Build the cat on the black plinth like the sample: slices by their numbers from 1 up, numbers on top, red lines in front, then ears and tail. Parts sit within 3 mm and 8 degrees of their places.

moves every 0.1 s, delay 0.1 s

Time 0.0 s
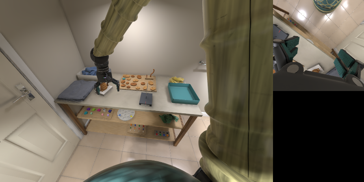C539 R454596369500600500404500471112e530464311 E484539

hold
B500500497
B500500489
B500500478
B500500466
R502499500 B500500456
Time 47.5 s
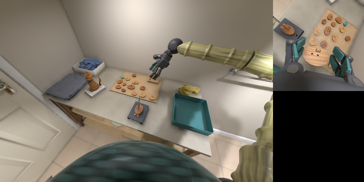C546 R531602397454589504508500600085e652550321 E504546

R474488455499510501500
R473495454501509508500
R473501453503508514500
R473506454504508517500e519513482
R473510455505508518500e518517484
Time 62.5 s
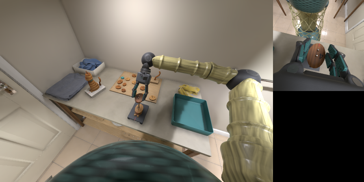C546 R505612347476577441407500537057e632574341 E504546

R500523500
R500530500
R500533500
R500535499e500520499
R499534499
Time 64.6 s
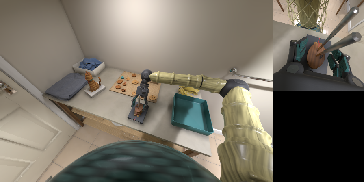C546 R505641347476577440407500537075e632588341 E504546

R507491518
R510487524
R511485528
R511485530500501500500
R509487535500506500500e499496501
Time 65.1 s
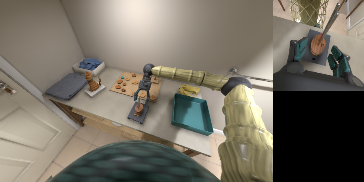C546 R510635359476577440407500537075e632585341 E504546

R506488540500512500500e502496499
R500493546500520500500e500499500
R494498551500525500500
R489504552500527500500
R487506553501528500500
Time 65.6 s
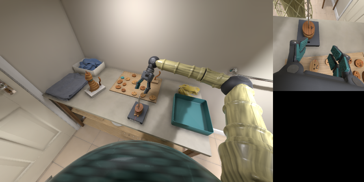C546 R510631384458576450424500565075e632583341 E504546

R486507552501528500500
R486507552501528500500
R484509552501528500500
R483511552501528500500
R483513552501527500500
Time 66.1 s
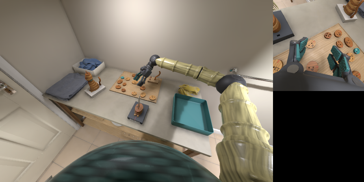C546 R502635412440576477465501594075e627584344 E504546

R484514550501526500500
R487514543502523500500
R489513534502518500500
R492509523501512500500
R495507514501507500500
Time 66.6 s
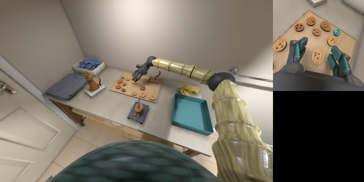C546 R495642435436576502504501600075e618584350 E504546

R498504506501504500500
hold
hold
hold
hold
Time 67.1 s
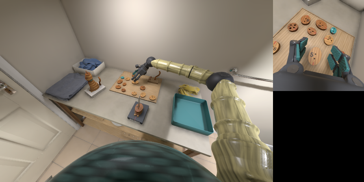C546 R494643437436576506509500600075e616584350 E504546

R499505500500500500496
R499510500
R500518500
R500522500
R499520499
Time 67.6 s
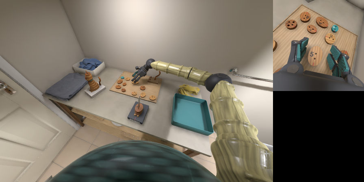C546 R494649438436576506509500600071e616586350 E504546

R499513499
R500505500
R500501500
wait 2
R500500499500500500460
R500500499500500500460
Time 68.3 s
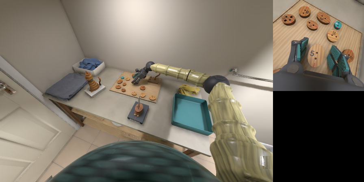C546 R494654437436576506509500600071e615589350 E504546

R500500500500500500460
R499500500500500500460
R499500500500500499490
R499500500500500499490
R500497500500500500490
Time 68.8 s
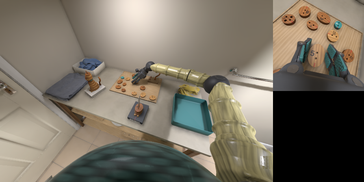C546 R494654437436577506509500600053e615589351 E504546

R500493500
R500484500
R499473499500501500500
R500462498500503500500
R500454497500505500500
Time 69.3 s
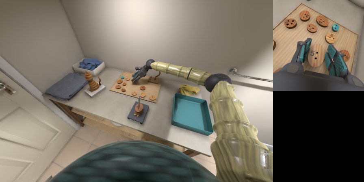C546 R494647437436577506510500600053e616585350 E504546

R501450495500506500500
R501449492500508500500
R501449488500510500500
R501449485499512500500
R502451481500515500500
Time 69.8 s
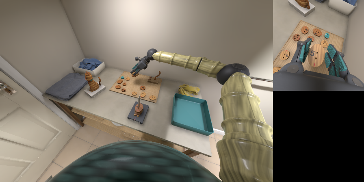C546 R495621434438577516524500597053e622567347 E504546

R502454476500517500500
R503457471500519500500e514455481
R504460466499522500500
R504467463499523500500
R504473462499523499500
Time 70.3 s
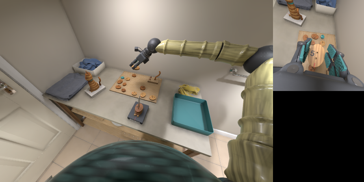C546 R497597420446576536556500583053e630542337 E504546

R504479461499524499500
R505484459499526500500e498466485
R506489456500527500500e494471489
R506494455500527499500e488472493
R505498454499527499500
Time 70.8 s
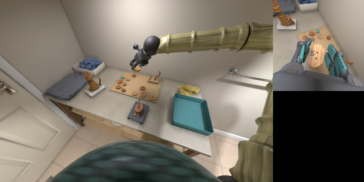C546 R500586398468576556587500549053e631521328 E504546

R504503454499527499500
R504508454499527499500
R505513453499526499500
R505517452499526499500
R505522453498526499500e459487515
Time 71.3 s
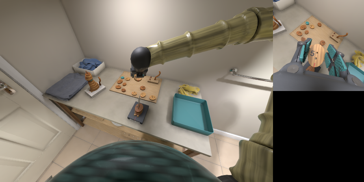C546 R503588372498576565600501502053e619507327 E504546

R504525458498523499500
R503526467499518499500
R503523476499513499500
R502517485499508499500
R500510492499504499500
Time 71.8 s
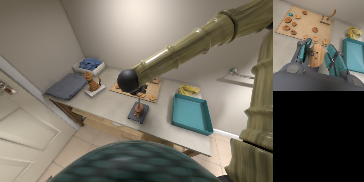C546 R506600352521576561594501466053e601503334 E504546

R499505497499502500500
hold
hold
R500500499
R500501499
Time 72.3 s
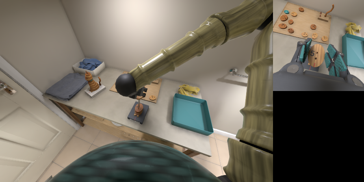C546 R506603350524577559593500462053e597504336 E504546

R500502499500501500500
R500503500
R500504500
R500505500
R500506499
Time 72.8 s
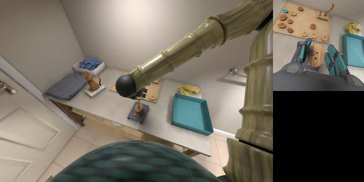C546 R506605350525577559592500461053e597504337 E504546

R499506500
R499505500
R500505500
R500506499
R500506499
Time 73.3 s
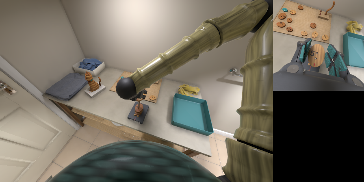C546 R506608350525577559592500461053e596506338 E504546

R499505500
R499505500
hold
R500501500
hold
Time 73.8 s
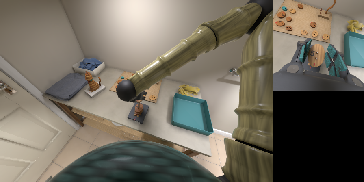C546 R506610350525577559592500462053e594507339 E504546

hold
R500503500
R500507500
R500514500
R500520500e493515511
R499527500e491519514
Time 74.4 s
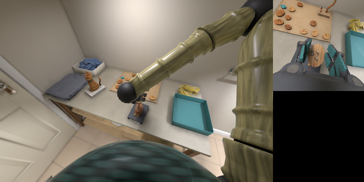C546 R506615350525577559592500461053e593509341 E504546

R500531499e489521515
R500532499
R500532500
R499529500
R499523499
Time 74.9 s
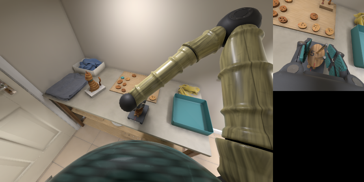C546 R506632350525577559592500461053e588521349 E504546

R500515499
R500509499
R500504500
hold
hold
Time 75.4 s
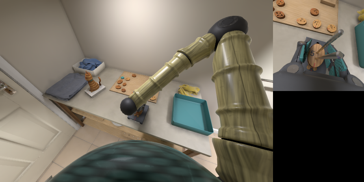C546 R506638350525577559592500461053e585526352 E504546

R500500500500500500518
hold
hold
hold
R500498500
R500493500
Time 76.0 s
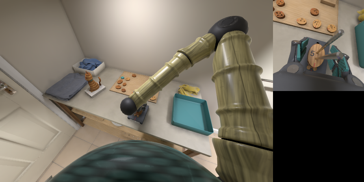C546 R506638350524577559592500461071e585526352 E504546

R499487500
R499480499
R500474499
R500468500
R500465500
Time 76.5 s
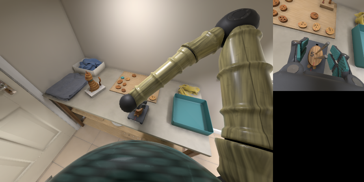C546 R506630350524577559592500462071e588520349 E504546

R500465500
R500465500
R500464500
R499463503e512482483
R493463514500501499500e507485487
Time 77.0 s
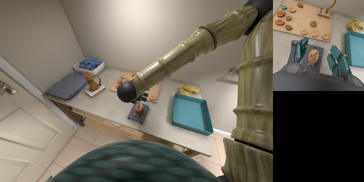C546 R506610350524577559592500462071e595507339 E504546

R486467526500502500500
R479477537500503500500
R476488543500503500500
R475496547501503500500
R475500548501503500500
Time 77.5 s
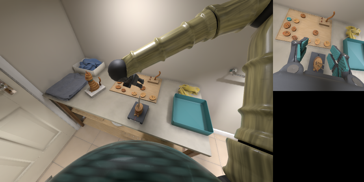C546 R498596365527577558591500458071e593503337 E504546

R475504547501502500500e475514516
R474507547501501500500
R475511547501502500500
R476513545501502500500
R475516544501502500500
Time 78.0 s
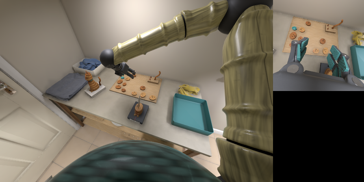C546 R484598391530577556588499453071e578509345 E504546

R476519544
R477523543501501501500
R478525542501502501500
R478527541
R479531539502501500500
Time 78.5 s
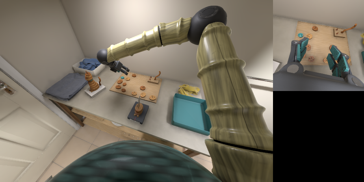C546 R471608414533577554586499449071e561521353 E504546

R480535536502501500500
R481537534501501500500
R483540530
R485542526501500501500
R489539520
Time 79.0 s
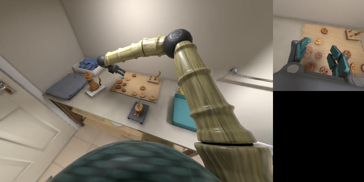C546 R461627434535577553585499447071e544539359 E504546

R492533515501500500500
R495524508501500500500
R497516504
R499508501
hold
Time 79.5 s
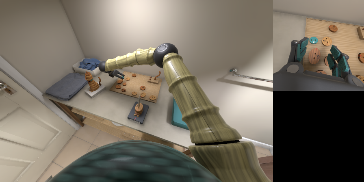C546 R457642441535577554584499446071e536552361 E504546

hold
hold
R500504500500500500490
R500510500
R500518500
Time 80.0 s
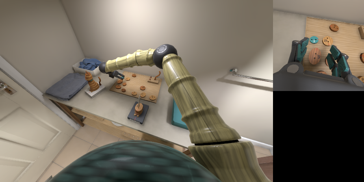C546 R456644441535577554584500446062e536552361 E504546

R500522500
R500519500
R500513500
R500505500
hold
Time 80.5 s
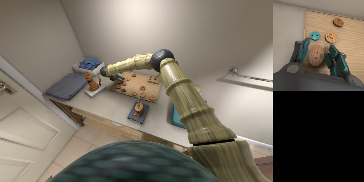C546 R456654441535577554584500446061e534558361 E504546

hold
hold
R500500500500500500460
R500500500500500500460
R500500499500500500460
R500500499500500500490
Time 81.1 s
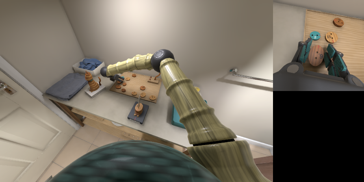C546 R456654441535577554584500446049e534559362 E504546

R500499500500500500490
R500495500500500500490
R500488500
R500477500500498500500
R501466499500496500500
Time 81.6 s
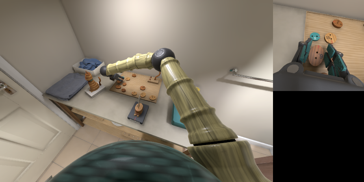C546 R456650441534577554585500447049e535557361 E504546

R502456497500493500500
R502449495500489500500
R503447492500485500500
R505448489499482500500
R507450485499479500500
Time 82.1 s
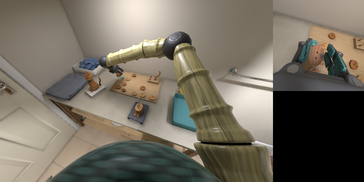C546 R457625438522576561594500465049e546540359 E504546

R509452482500476500500
R511457479500474500500
R511463477499473500500
R511469475499473500500
R511473475499473501500
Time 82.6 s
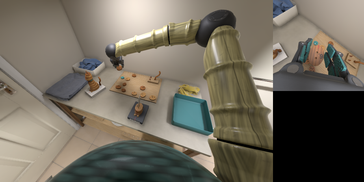C546 R463601427493576564599499511049e572522353 E504546

R512478475499473500500
R513481474499472500500e552504486
R513484473499472500500
R513487473499472501500
R512489473499472501500
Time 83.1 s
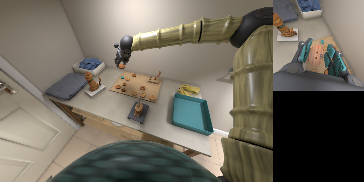C546 R470589413463576553581499559049e600520345 E504546

R512491472499472500500
R513493472499473500500
R513495471499472500500
R514497471499472500500
R514498471499472500500
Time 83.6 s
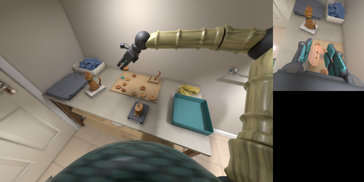C546 R477585397442577528542499591049e621530339 E504546

R514500471499472500500
R514502471499472500500
R514503470499472500500
R514504470499472500500
R514505470498472500500
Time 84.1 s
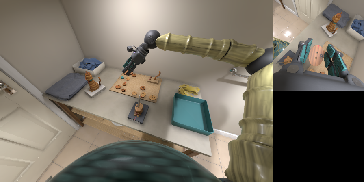C546 R485584381436577496492499600049e632546337 E504546

R514507470498472500500
R514509469499472500500
R515511469499472499500
R516512469499472499500
R516514469499472499500
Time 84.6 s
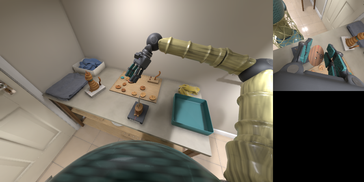C546 R494588365447577465444499583049e635558338 E504546

R516517469499472499500
R515520470499473500500e493520507
R514521473499476500500
R512521477499480499500
R508517484499486499500
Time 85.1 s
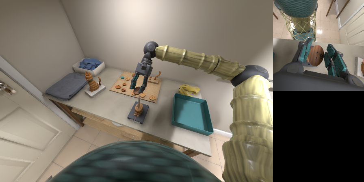C546 R503598349468577444412499548049e633567340 E504546

R504512490500491499500
R502506495
hold
hold
hold
R499501500
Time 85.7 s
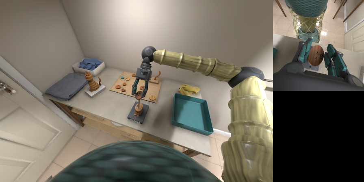C546 R505602345476577441407500538049e632570341 E504546

hold
R499503499
R499505499
R499505500
R500505500
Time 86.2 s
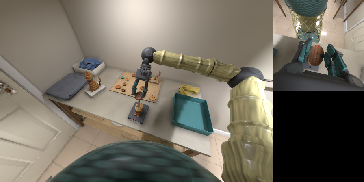C546 R504603345476577441407500538049e632571341 E504546

R500506500
R500506500
R500505500
R499505500
R499505500
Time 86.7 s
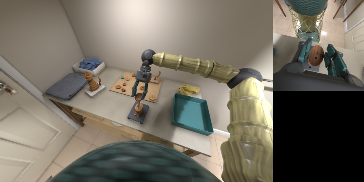C546 R504607345476577441407500538049e632572341 E504546

R500505500
R500506500
hold
hold
hold
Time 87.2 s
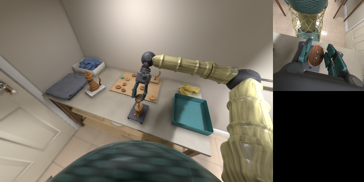C546 R504609345476577441407500538049e632573341 E504546

hold
R500504500
R500510500
R499518499
R499526499
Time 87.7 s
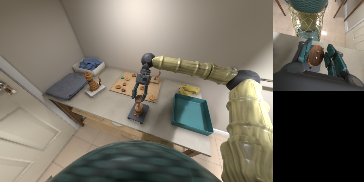C546 R504612345476577441407500538049e632574341 E504546

R500532500
R500535500
R500534500e499521499
R499529500
R499520500
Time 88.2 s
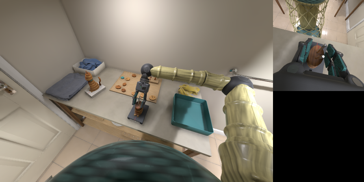C546 R504630345476576440407500538049e632584341 E504546

R500512500
R500505500
hold
hold
R500500500500500500518
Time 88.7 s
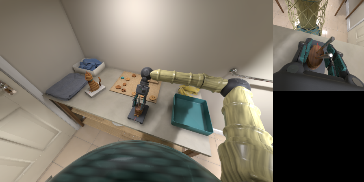C546 R504635345476577441407500538049e632587341 E504546

hold
hold
hold
R500499501
R502497505
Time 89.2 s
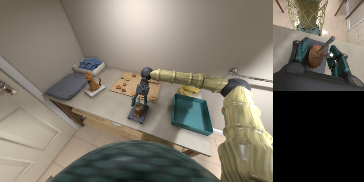C546 R504635345476577441407500538067e632587341 E504546

R505493512
R508490519
R510487525
R511486527
R512486530500501500500
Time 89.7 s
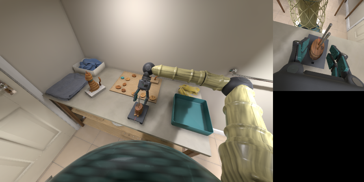C546 R508630355475577441408500538067e633584341 E504546

R512487532
R511494537500503500500
R509506543500506500500
R506519544500507499500e492510505
R503529540500508499500
